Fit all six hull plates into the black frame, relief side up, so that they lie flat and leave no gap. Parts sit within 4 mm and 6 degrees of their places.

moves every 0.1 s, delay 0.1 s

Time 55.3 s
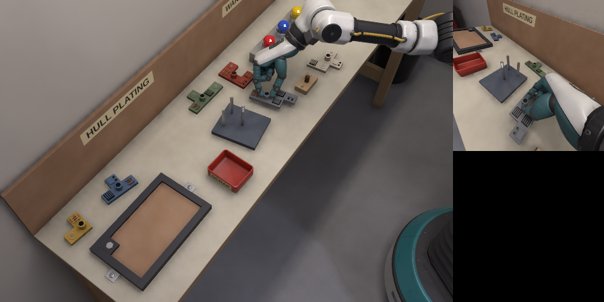C555 R524723452494589455401500513003t515534624i516559625m506544566r490540558l479540553e631689461

R517470492500525500500t502510497m500501498r500501499l500501499
R518470490500528500500
R517471490500528500500
R518471490500529500500m500500499r500501499l500501499
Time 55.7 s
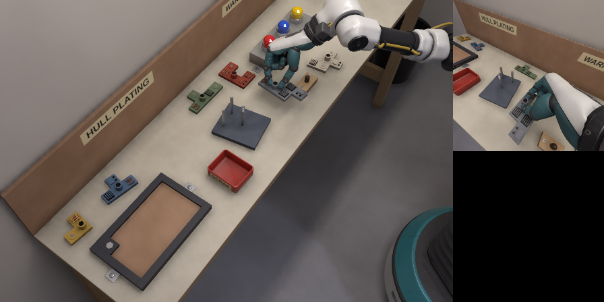C555 R529712450480589459410500544004t516534624i516559625m506545564r490541557l478541552e637697461

R517472491500528500500
R517472491500527500500
R514476492500523500500r500501499
R511482494500517499500
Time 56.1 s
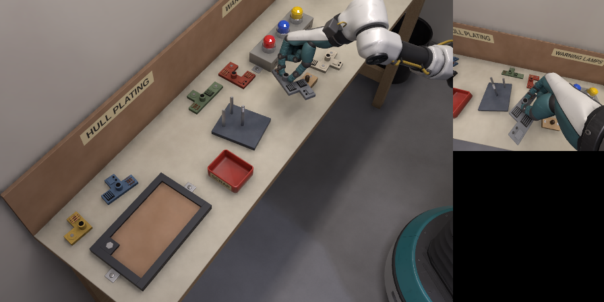C555 R535702447466589469432500573004t516534624i516559625m506545563r490542556l478542551e638700452

R506489496500510499500
R503494498
R502497499500501500500
hold
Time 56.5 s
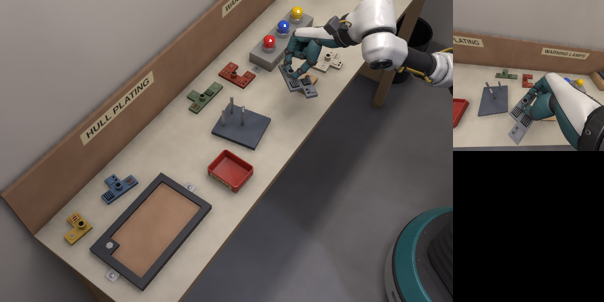C555 R537699446463589473442501581004t516534624i516559625m506545563r490542556l478542551e637700445

hold
R501498499
hold
B501500500
B504502500
B508503499
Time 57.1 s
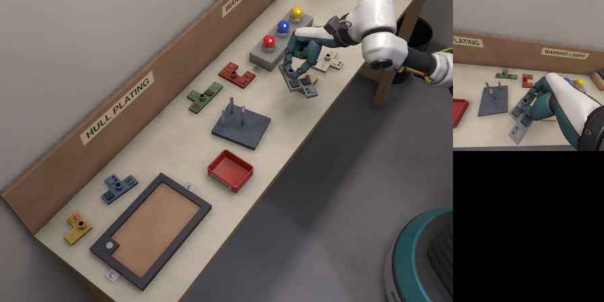C555 R537699446463589473442501581004t516534624i516559625m506545563r490542556l478542551e637700445

B513505498
B518507498
B522509498
B526510498
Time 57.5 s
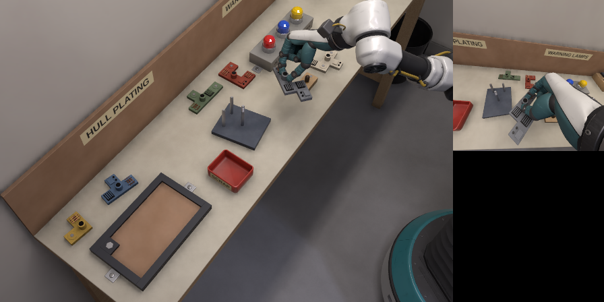C555 R532699443463589473442501581004t516534624i516559625m506545563r490542556l478542551e633700442

B530512497
B534513497
B536514496
B540515496
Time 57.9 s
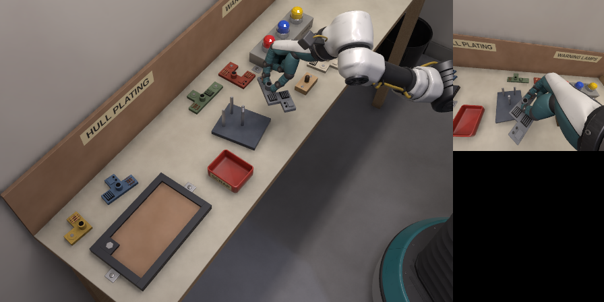C555 R522699435463589474443500582004t516534624i516559625m506545563r490542556l478542551e624700434

B543517495
B546518496
B547519496
B550519495
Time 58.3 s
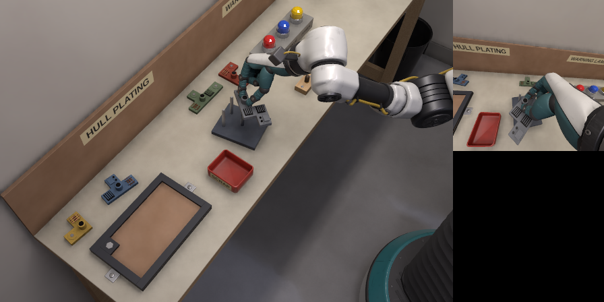C555 R508699425463589474444501583004t516534624i516559625m506545563r490542556l478542551e610700423

B550519494
B552520495
B552521495
B553520495
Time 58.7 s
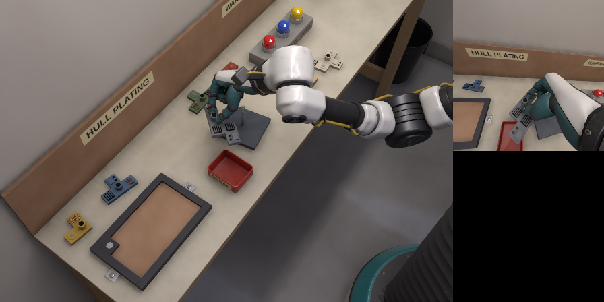C555 R491699413462589475445501584004t516534624i516559625m506545563r490542556l478542551e593700409

B552520495
B552520495
B550520495
B550519495
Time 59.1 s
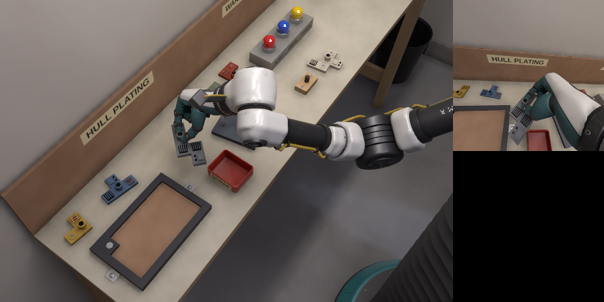C555 R474699401462589475446501584004t516534624i516559625m506545563r490542556l478542551e576700396

B548518495
B546518495
B543517496
B541516496
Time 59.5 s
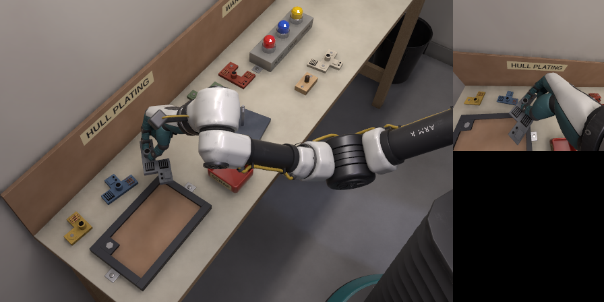C555 R458699390462589476447501585004t516534624i516559625m506545563r490542556l478542551e560700384

B537514496
B533513496
B530512497
B526510498
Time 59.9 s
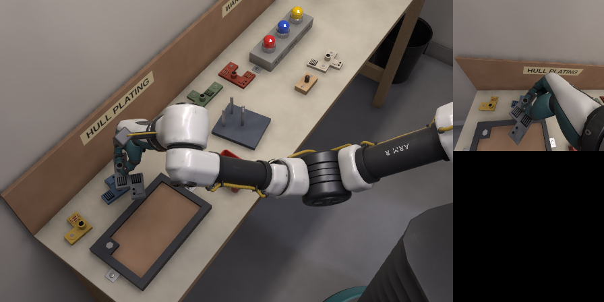C555 R446699382461589476448501586004t516534624i516559625m506545563r490542556l478542551e547700374

B522509498
B518507498
B514505498
B509503499
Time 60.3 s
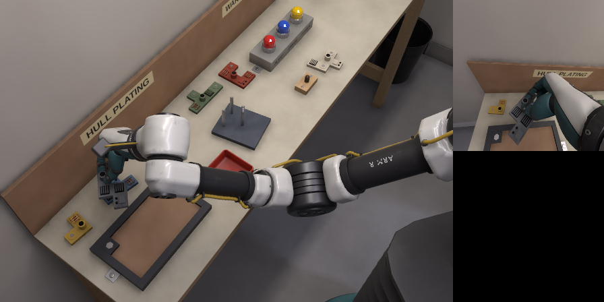C555 R438699378461589476449500586004t516534624i516559625m506545563r490542556l478542551e539700369

R502498500 B504502500
hold
hold
hold
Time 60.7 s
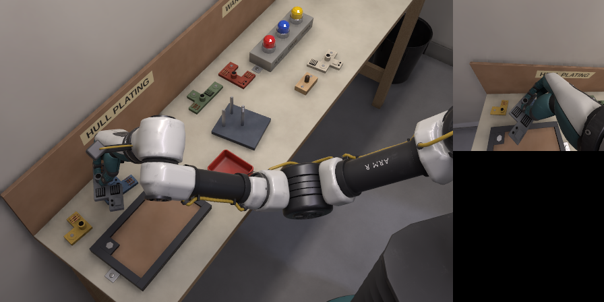C555 R437699377461589476449500586004t516534624i516559625m506545563r490542556l478542551e537700367

hold
R502502496500504500500
R506506493500510500500
R510512489500517500500
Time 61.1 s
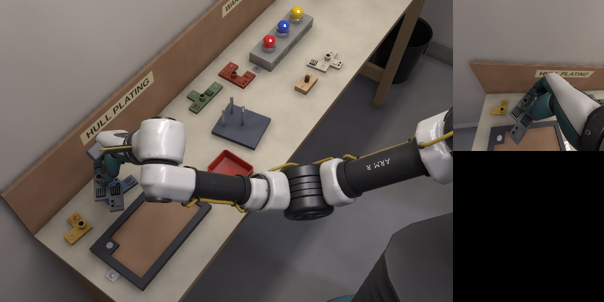C555 R438700376460589478452501587004t516534624i516559625m506545563r490542556l478542551e537700366

R512515486500522500500
R513518484500525500500
R514519483500527500500
R514519483500527500500
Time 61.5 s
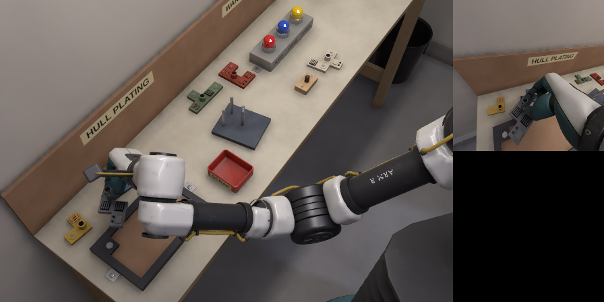C555 R442706372456589490479501598004t516534624i516559625m506545563r490542556l478542551e539702356

R513519483500526499500
R512519484500526499500
R512520484500525500500
R510523488500519500500
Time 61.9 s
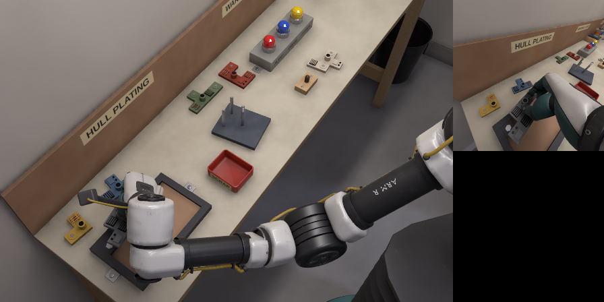C555 R446714366456589505514501599004t516534624i516559625m506545563r490542556l478542551e539701345

R507523493500511500500
R503516498500505499500
R502506499
hold
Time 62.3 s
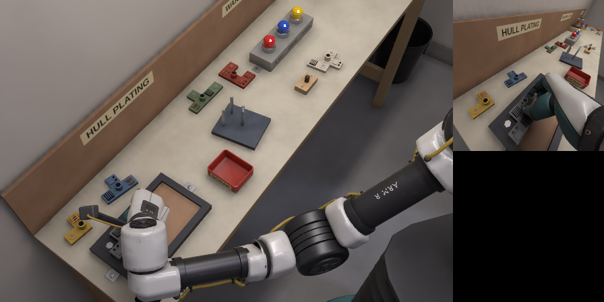C555 R448722364457589512528500596004t516534624i516559625m506545563r490542556l478542551e539700341

hold
R502500499500499500500
R502502500
R502503500500499500500
R502503500
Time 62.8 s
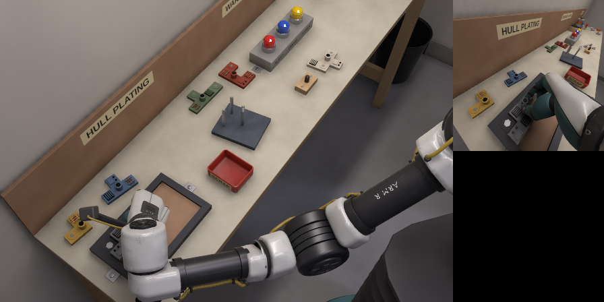C555 R448723364457590512527500596004t516534624i516559625m506545563r490542556l478542551e539701341

R501503499
R501504499
R499502499
R497501499
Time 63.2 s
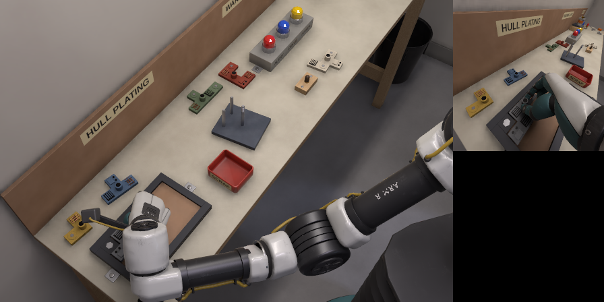C555 R448725364457590512527500596004t516534624i516559625m506545563r490542556l478542551e540701341

hold
R500499499
hold
hold
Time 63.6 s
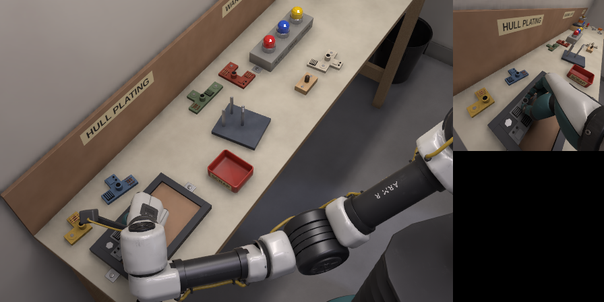C555 R447726364457590512527500596003t516534624i516560625m506545563r490542556l478542551e539700341

hold
Rt501504499i501495499
R501498499t500499500i500499500
R501497499t500498500i500502500
R500496499t500496500i499504500
R500495499t500493500i499507499m500500502r500499502l500499501
R502492499i500507499m500500504r500498506l501497503
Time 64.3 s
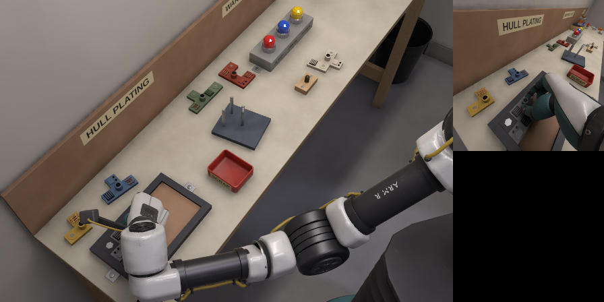C555 R447726364457590511527500596007t516532624i515562626m506545563r490542556l478542551e539700341

R506486498i500504500m500499504r500499505l500499504
R509481496m500499507r500499503l500499503
R508485496m500500504r500500502l500501504
Ri500499500m500501504r500500502l501499504
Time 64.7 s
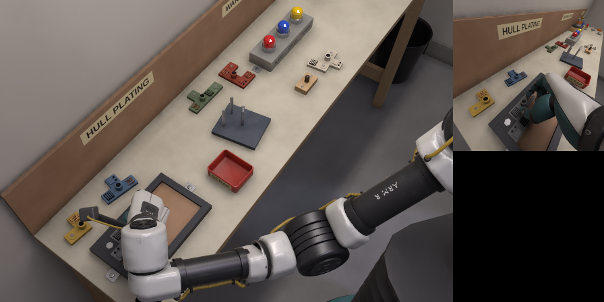C555 R449721363457590511527501596015t515526624i515569626m506544568r490541561l478540555e539700341

Rm500500502r500500502l501499504
Rm500500502r500500502
Rm500500502r500500502
Rm500500502r500500502
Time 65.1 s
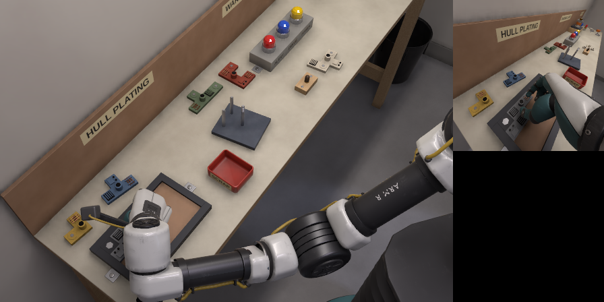C555 R449720363457590511527501596016t515526624i515568626m507544572r490541564l479539559e540701340

Rr500500502
R500497500
Rm500500501
R500498500
hold
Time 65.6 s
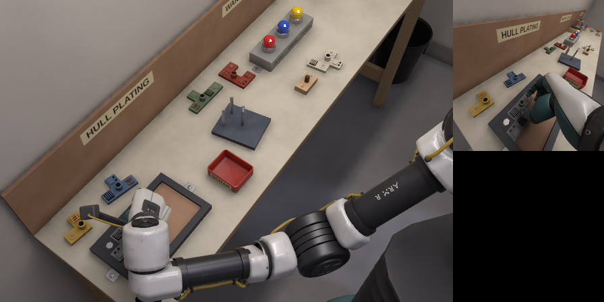C555 R449720363457590511527501596015t515526624i515568626m507544574r490541566l479539559e539700340

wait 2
R498491507500503501500
R494485515500505501500
R492481519500506500500
R493485516500505499500
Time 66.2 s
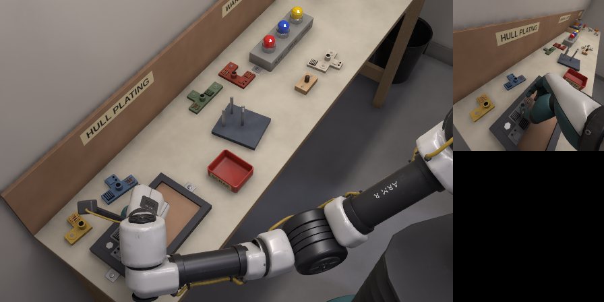C555 R448718366457589513530501595015t515526624i515568626m507544574r490541566l479539559e537699342

R496490509500504500500
R499494503
hold
hold
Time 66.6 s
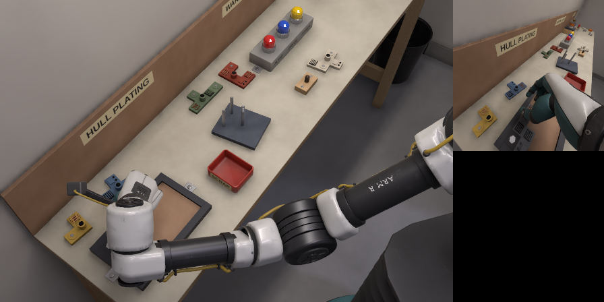C555 R446714370458590515535501594015t515526624i515568626m507544574r490541566l479539559e533695344

hold
B502502499
B508508494
B518517488
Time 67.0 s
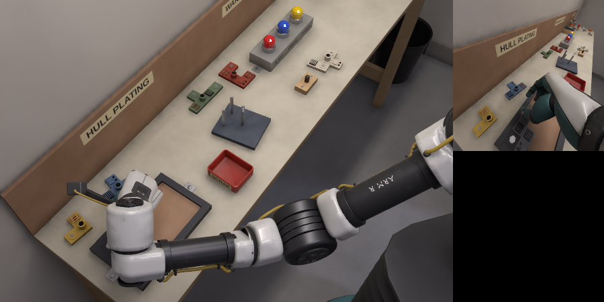C555 R446714370458590515535501594015t515526624i515568626m507544574r490541566l479539559e533695344

B527526482
B535534477
B541539474
B544542471
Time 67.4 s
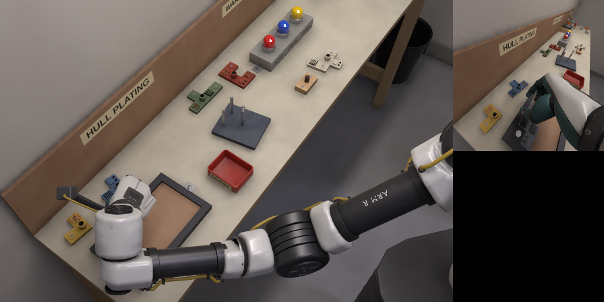C555 R442714366459589517539501592015t515526624i515568626m507544574r490541566l479539559e528695335

B546543470
B544542471
B540538474
B534533477
